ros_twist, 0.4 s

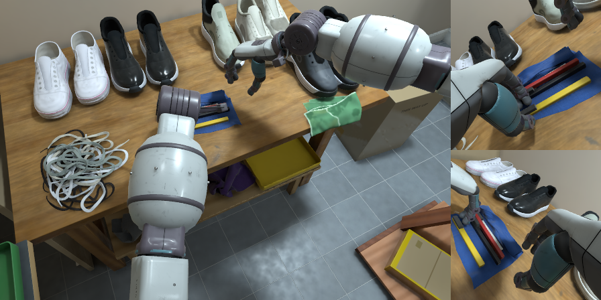R 894 -127 848, 2 16 -99, 90 42 8, 50, tips 22 23 153, 30 93 154, 6 94 154. L 861 79 794, 4 0 -100, -99 12 -4, 22, tips 22 -36 153, 30 -79 155, 6 -80 154. Base. Camera 310 220 1495, 50 -25 -83, -43 -90 1

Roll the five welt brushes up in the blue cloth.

right_twist: {linear: {x: 0.000, y: 0.000, z: 0.000}, angular: {x: 0.00, y: 0.00, z: 0.00}}
right_gripper: {position: 0.051}
right_thumb: {thumb_x: 0.000, thumb_y: 0.000, thumb_z: 0.000}
right_index: {index_x: 0.000, index_y: 0.000, index_z: 0.000}
right_middle: {middle_x: 0.000, middle_y: 0.000, middle_z: 0.000}
left_twist: {linear: {x: -0.016, y: 0.001, z: -0.019}, angular: {x: 0.00, y: 0.00, z: -0.01}}
left_gripper: {position: 0.022}
left_thumb: {thumb_x: 0.000, thumb_y: 0.000, thumb_z: 0.000}
left_index: {index_x: 0.000, index_y: 0.000, index_z: 0.000}
left_middle: {middle_x: 0.000, middle_y: 0.000, middle_z: 0.000}
cmd_vel: {linear: {x: 0.000, y: 0.000}, angular: {z: 0.000}}
